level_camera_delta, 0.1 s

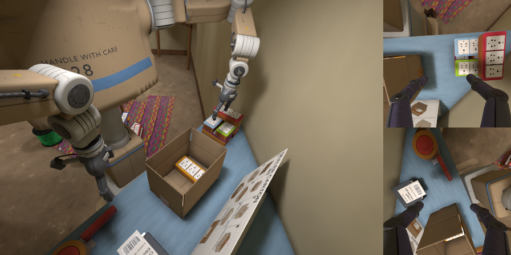R -212 479 252, -1 100 0, -37 0 93, 95, tips 0 -56 146, 0 55 146. L 170 506 619, -9 99 6, 65 1 76, 77, tips 0 47 146, 0 -47 147. Base. Camera 741, 5 70 71, 100 -7 0

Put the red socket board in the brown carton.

R500500500500500500501t500500500i500500500 L526510544501499499501t500500500i500499500 B500500500
